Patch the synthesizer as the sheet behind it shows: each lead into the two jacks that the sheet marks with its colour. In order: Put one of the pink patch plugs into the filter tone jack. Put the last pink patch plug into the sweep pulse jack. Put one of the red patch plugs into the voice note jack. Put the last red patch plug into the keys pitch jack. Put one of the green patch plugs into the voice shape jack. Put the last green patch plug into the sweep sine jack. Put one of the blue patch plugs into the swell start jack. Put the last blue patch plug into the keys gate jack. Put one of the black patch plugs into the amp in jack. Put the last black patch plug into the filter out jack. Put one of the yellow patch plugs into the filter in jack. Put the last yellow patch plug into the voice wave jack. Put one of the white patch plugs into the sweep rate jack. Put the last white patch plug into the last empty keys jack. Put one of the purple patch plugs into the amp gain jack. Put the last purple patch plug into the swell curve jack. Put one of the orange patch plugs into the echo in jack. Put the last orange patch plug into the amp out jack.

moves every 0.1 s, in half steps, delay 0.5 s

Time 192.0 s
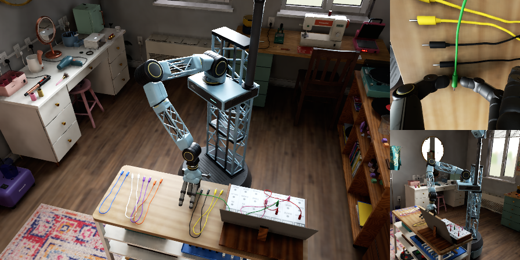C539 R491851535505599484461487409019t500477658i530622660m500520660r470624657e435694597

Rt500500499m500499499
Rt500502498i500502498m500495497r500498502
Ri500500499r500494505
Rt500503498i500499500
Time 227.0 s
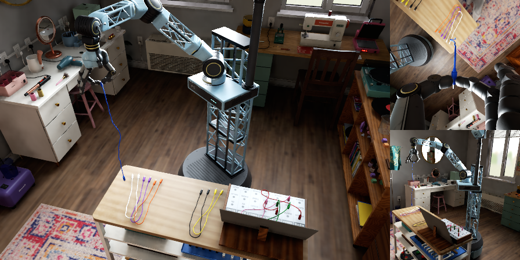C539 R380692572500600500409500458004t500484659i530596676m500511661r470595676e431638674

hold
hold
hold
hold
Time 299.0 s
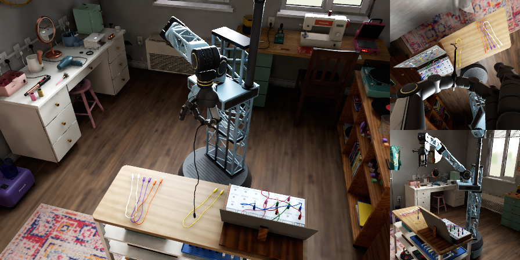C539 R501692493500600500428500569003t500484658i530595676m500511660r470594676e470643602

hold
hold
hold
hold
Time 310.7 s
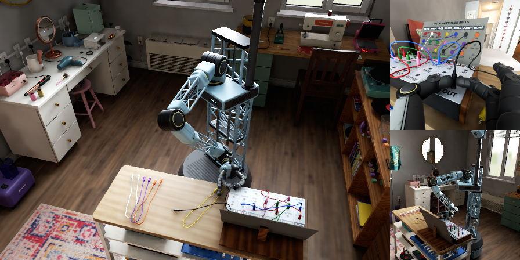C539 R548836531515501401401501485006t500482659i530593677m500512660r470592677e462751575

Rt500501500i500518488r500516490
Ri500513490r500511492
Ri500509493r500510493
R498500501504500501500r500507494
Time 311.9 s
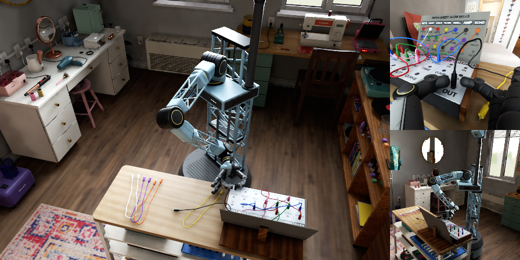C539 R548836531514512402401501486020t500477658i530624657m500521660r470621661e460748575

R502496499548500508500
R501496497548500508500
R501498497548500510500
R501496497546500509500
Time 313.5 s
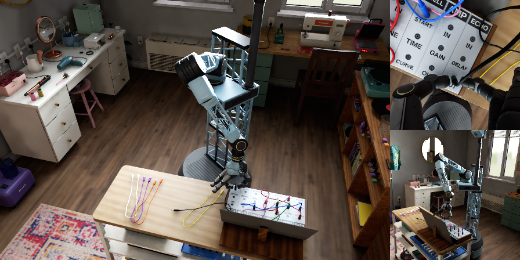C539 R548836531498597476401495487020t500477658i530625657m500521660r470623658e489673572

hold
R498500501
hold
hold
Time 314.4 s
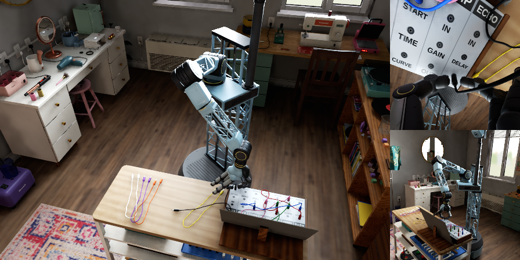C539 R548836531494600499401494486020t500477658i530625657m500521660r470623658e483682570

hold
Rt500505499m500494499
Rt500499499m500494499
Rt500499499m500499499
Rt500506496i500497503m500489494r500499500
Rt500515491i500493506m500479485r500496503
R500498500t500520487i500493506m500471479r500493506
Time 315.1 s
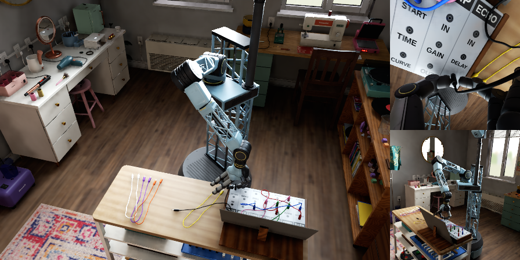C539 R548836531494600499401494486011t500481659i530625657m500516660r470623658e483682570

R500494500t500519488i500492506m500473480r500494505
R498490501t500520488i500492506m500472481r500495504
R498484501i500492506r500495503
R498482501i500492505r500496503
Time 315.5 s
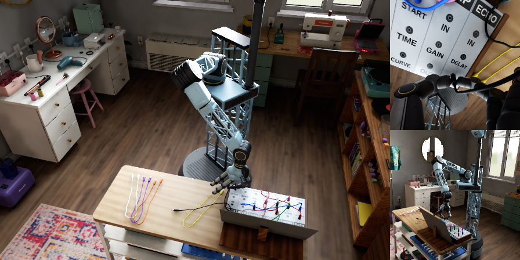C539 R548836531494600499401494486007t500481657i530624658m500512659r470621660e483682570

R498482501i500492505m500472480r500497502
R501480502i500492505r500495503
R500462500i500492504r500498501
R500440500501500502500i500494503r500498501
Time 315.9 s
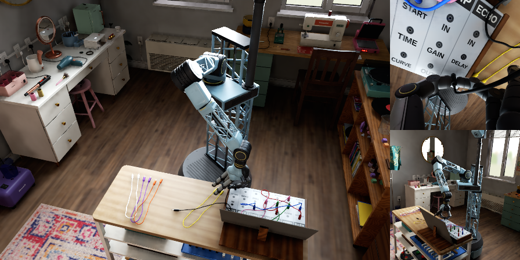C539 R548836531494600499401494485006t500482657i530615665m500511659r470613667e483682571

R500422500i500496502r500497502
R499418498i500495502r500496502
R504426488500500500500
R506438470498500501500
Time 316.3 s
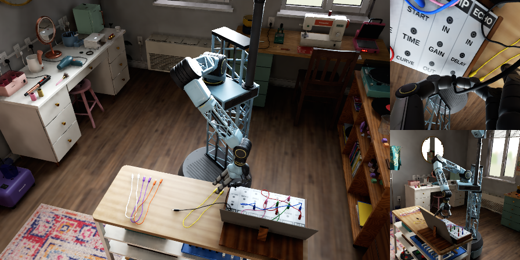C539 R548831531494600499401494485006t500483657i530604672m500512659r470606671e482677573

R516462437496500499500r500497501
R523482411
R525500398498500501500r500496502
R524508400r500495502
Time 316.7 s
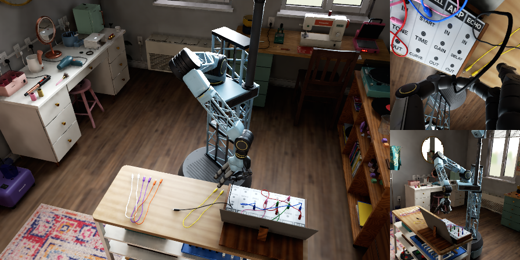C539 R548815530494600499401493486006t500483657i530597675m500512659r470603673e480667579

R519528427
R512548455
R503564480
R502572495
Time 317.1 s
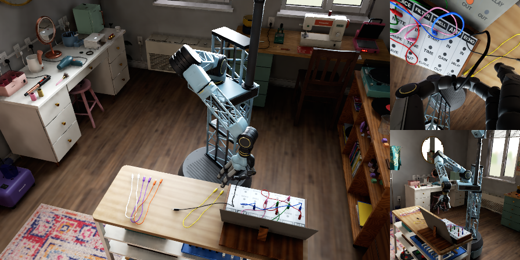C539 R551807516494600497401493486006t500483657i530595676m500512659r470599674e484671575

R500570500
R498562501
R499542503
R501522502
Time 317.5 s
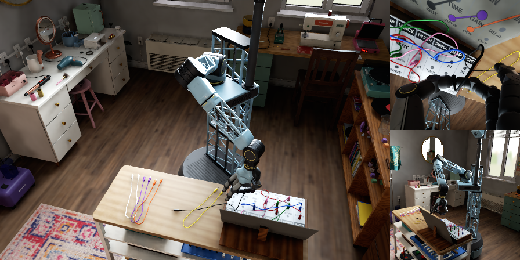C539 R555813502493600497401493486006t500483657i530595676m500512659r470595676e488680570

R501508502
hold
hold
hold
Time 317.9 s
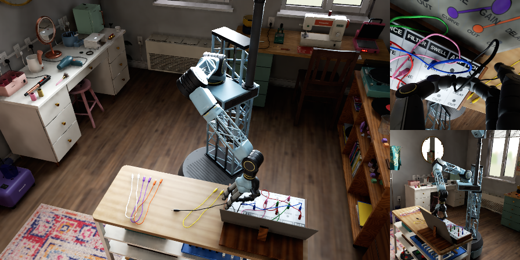C539 R555828501493600496401493486006t500483657i530595676m500512659r470595676e490690566

R501502502
R501506502
R501512504
R499514504t500521487m500470478
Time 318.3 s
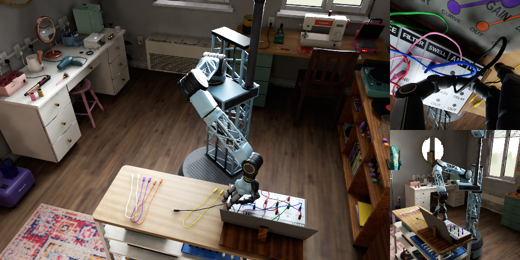C539 R555831502493600496401493486006t500483657i530595676m500512659r470595676e490692565

R499514503
R500512500
R500508500
R500504500
hold
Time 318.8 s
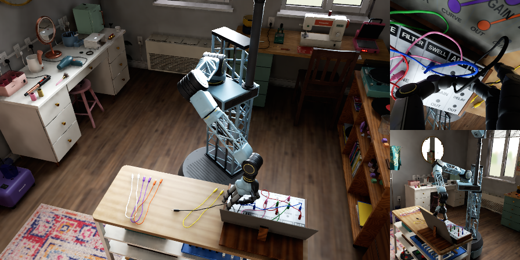C539 R555832502493600496401493486006t500483657i530595676m500512659r470595676e490693565

hold
R498506501e506496500
R500510500e508502497
R500514500498500501500
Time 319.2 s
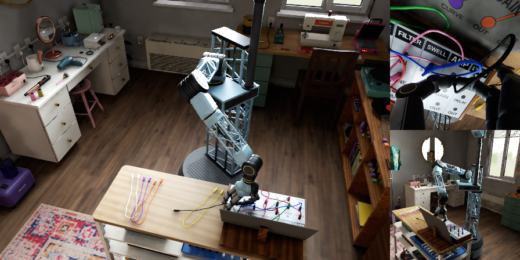C539 R555835502493600496401493486005t500483657i530595676m500512659r470595676e491694564

R500516500
R500514500
R500518500
R500522500
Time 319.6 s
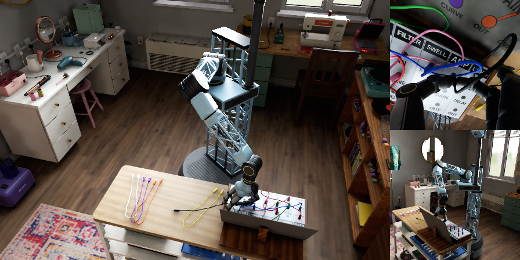C539 R555836502493600496401493486005t500483657i530595676m500512659r470595676e492694564

R500526500
hold
hold
R498516501
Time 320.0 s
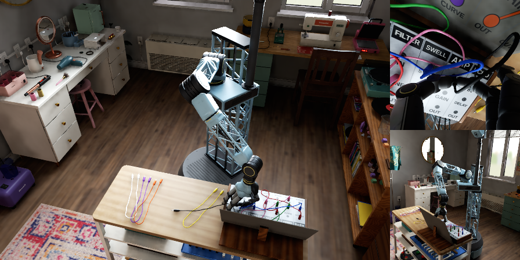C539 R555837502493600495401492486006t500483657i530595676m500512659r470595676e492695564

R498508501
R496504501
R496502499t500520488m500470479
Rt500514492i500507496m500478486r500505498
Rt500503497i500520489m500494496r500518490
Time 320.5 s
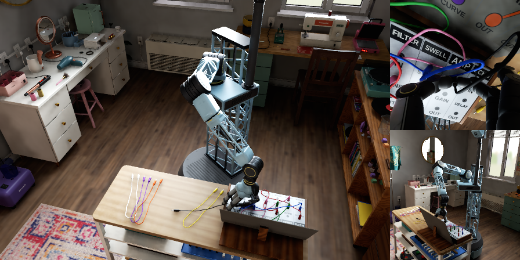C539 R555838502491600495401491486006t500483657i530595676m500512659r470596675e494695563

Rt500495500i500522487m500507500r500522487
Rt500494501i500516489m500509501r500524483
Rt500494501i500513490m500510501r500514489
Rm500505501r500508493
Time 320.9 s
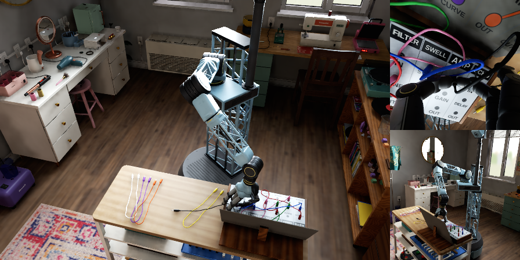C539 R555838502492600495401491486005t500483657i530595676m500512659r470596676e493695563

Rt500498500m500501500
Rt500500501m500499500
Rt500501500
hold
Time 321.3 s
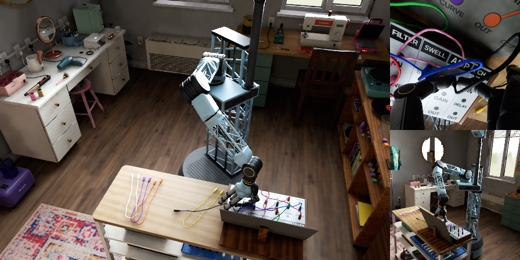C539 R555838502493600495401492486014t500480657i530616664m500517659r470617663e492695564

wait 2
R501490502
R501474502
R500438500
R498406501
R496382499
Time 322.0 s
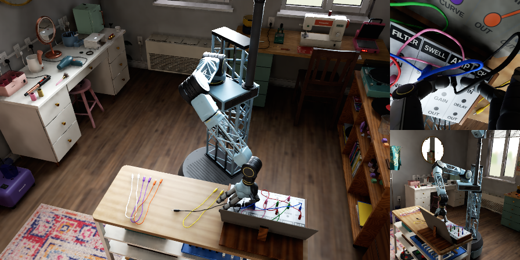C539 R555838502493600495401493486020t500477658i530625657m500521660r470625656e492695564

R487382500502496499500
R460406501503488501500
R427438503503480501500
R393470504501468502500e426474541
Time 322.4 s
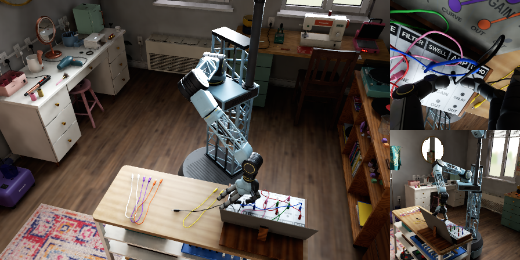C539 R555826502493600495401493486020t500477658i530625657m500521660r470625656e490687566

R374490503501458502500e414488544
R365500504501452504500
R363500504501452504500
R364500506501452502500
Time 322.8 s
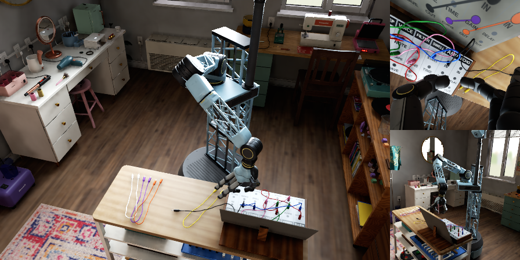C539 R547806502493600495403492478020t500477658i530625657m500521660r470625656e481675574

R365500504501452502500
R365502503499452504500
R370504504499452504500
R381520504499452503500
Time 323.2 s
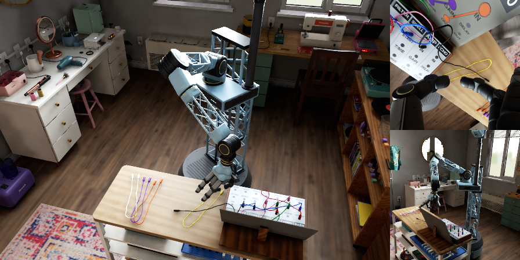C539 R523805503493600493414491450020t500477658i530625657m500521660r470625656e467674581

R395544503499452503500
R422578502499452503500
R444604503497452503500
R458612502497454503500
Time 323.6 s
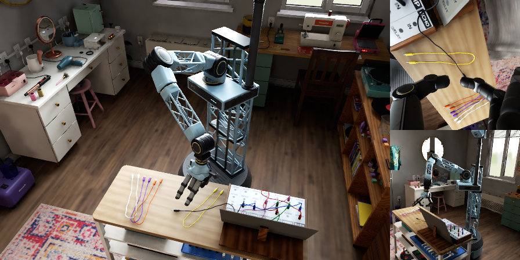C539 R494805504494599491437489423020t500477658i530625657m500521660r470625656e448676593

R465602502497460503500
R477570500498474501500
R488538502498486501500
R496514501
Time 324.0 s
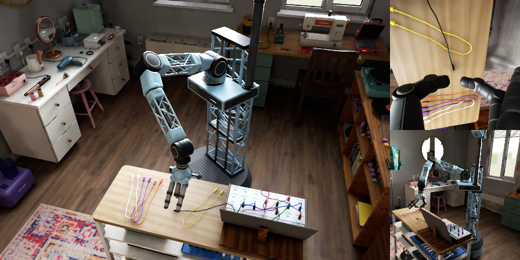C539 R474817505497599489469488406020t500477658i530625657m500521660r470625656e434686601

hold
hold
hold
R502506499
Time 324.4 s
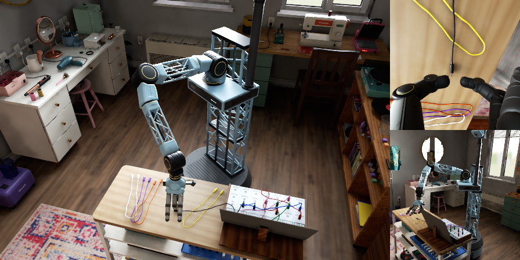C539 R467836505500599487493487401020t500477658i530625657m500521660r470625656e428702601

R502516499
R500534500
R501546502
R503550501
R503544501
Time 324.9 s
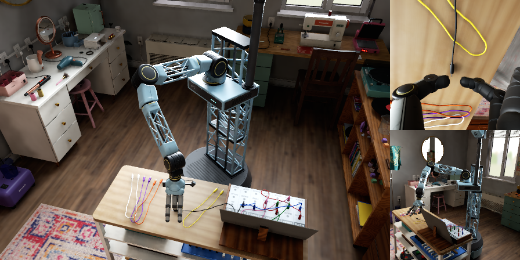C539 R467837505499599486495486401020t500477658i530625657m500521660r470625656e428703601

R498532501
R501524502
R500514500
R500508500
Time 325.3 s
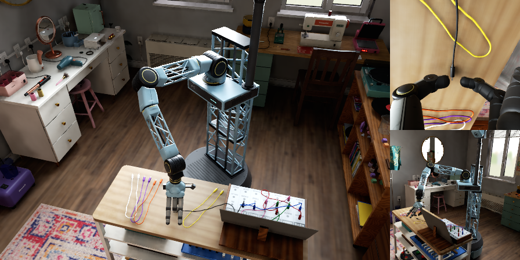C539 R468845505500599487495487401020t500477658i530625657m500521660r470625656e429709599

R500502500
Rt500501500m500499500
Rt500504500m500495500
Rt500504501
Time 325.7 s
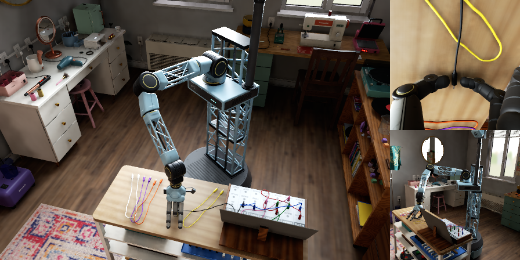C539 R467851505499599487495487401020t500477658i530625657m500521660r470625656e429712598

Rm500495500
Rt500503500m500495500
Rt500503500m500495500
Rt500503500m500495500
Rt500504500m500501500
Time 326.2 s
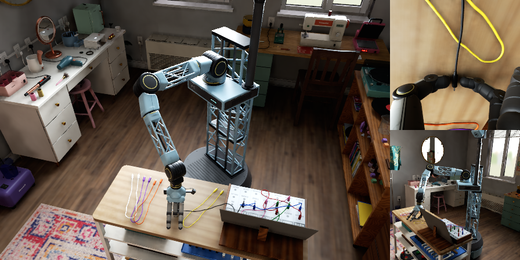C539 R468852505499599487495487401018t500478657i530625657m500519660r470625656e429713598

Rt500500499m500497498r500499501
Rt500501498i500497502m500495497r500497503
R500500500t500501499i500496504m500494498r500496504
R500492500i500496504r500495504
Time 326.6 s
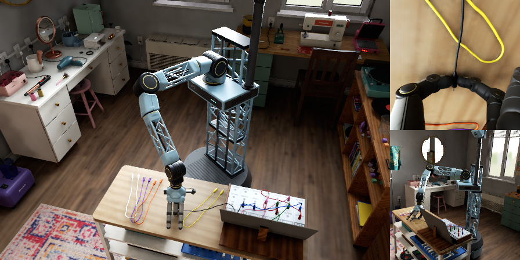C539 R468852505499599486495486401008t500482658i530625657m500513660r470625656e429713598

R500480500r500493505
R500460500t500503499i500498501m500495498r500493505
R500446500t500504498i500499501
R501454502t500505498i500499500m500494497r500496503
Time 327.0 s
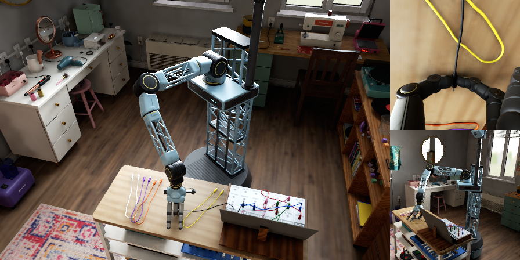C539 R468852505499599486495486401006t500483657i530624658m500512659r470624657e429713598

R499472503i500500499m500493496r500496503
R500488500t500506498i500499501m500492496r500495504
Rt500506497i500493505m500491495r500494504
R500500500t500507497m500490495r500493504
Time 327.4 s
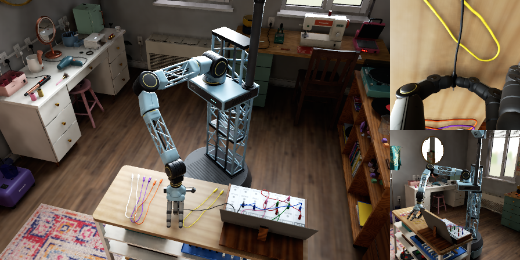C539 R468848505499599486495486401005t500483658i530617663m500511660r470616663e429710599

Rt500507496i500497502m500489494r500493504
R498498501m500488493
R500486500500504500500t500508496i500508494m500487493r500500501
R500470500500512500500t500508495i500508494m500486492r500503499
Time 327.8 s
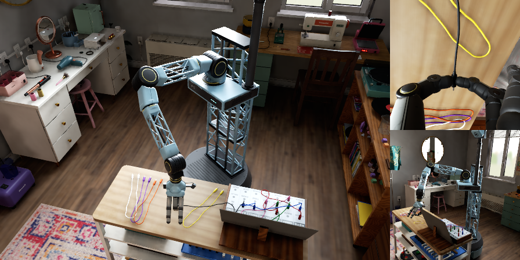C539 R468841505499599486495486401004t500484658i530616664m500511660r470611668e429705600

R503442501502526499500t500509495r500503498
R505418502504542499500m500485491
R519416506504552499500t500510494
R538428510504558499500m500484490
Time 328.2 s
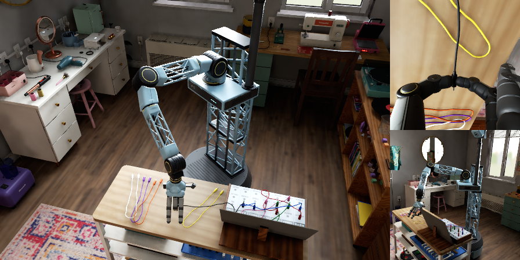C539 R467841505499599486495486401004t500484658i530607671m500511660r470604672e429705600

R559456515504560499500e543444478
R571482521504560499500t500511493i500505497m500482489r500499501e549456470
R576496524501560496500
R575498524494556494500t500512493i500503498m500481488r500498501
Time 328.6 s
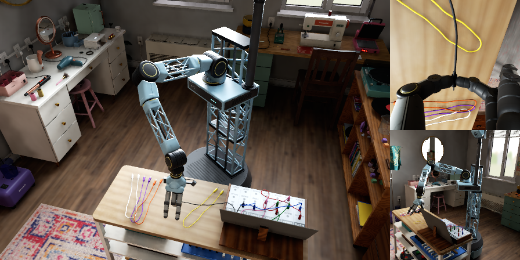C539 R468827505497599488471488405004t500484658i530609669m500511660r470607670e431693601

R561496521487546494500t500513492m500480487r500497501e543448489
R547496517482536496500
R540498516479530495500t500514492i500499501m500479487r500498501
R536500517478528493500i500498501m500478486r500498501
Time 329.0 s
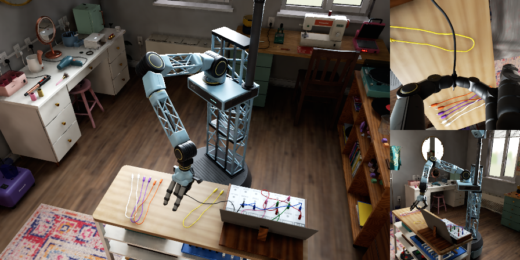C539 R479819509494599492437490423004t500484658i530610669m500511660r470607670e438684598

R533500516479526495500e515478501
R534498513478524497500t500515491i500498501m500476484r500498502e497498503
R533500514476522498500t500515490i500495503m500476483r500498502e476526504
R530500513476522498500i500494504m500475483r500497502e463546505
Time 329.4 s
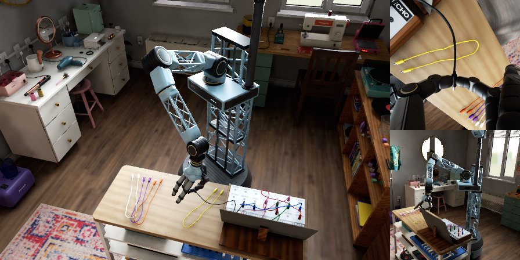C539 R493819513493598484413486454004t500484658i530613667m500511660r470603671e449672594

R532500512476524498500t500516489i500494504m500475482r500497501e458560502
R539500514472520499500e466564495
R547502517466516499500t500517489i500497501m500473481r500498501e476566487
R552502522461512499500
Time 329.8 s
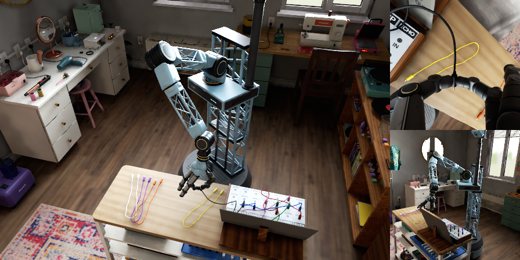C539 R500819515491595471406483471004t500484658i530611668m500511661r470602672e450670595

R557502522458508496500t500517488i500498501m500472480r500497501
R561502523453504493500i500495503r500497501
R564502526452500492500
R566502525452496490500
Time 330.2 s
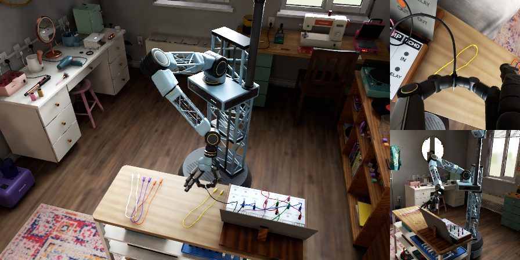C539 R507819518486589456403480490004t500484658i530605672m500511661r470599674e443681595

R564504526451492488500
R564506526451490488500
R562506525451486488500
R559508523451484488500
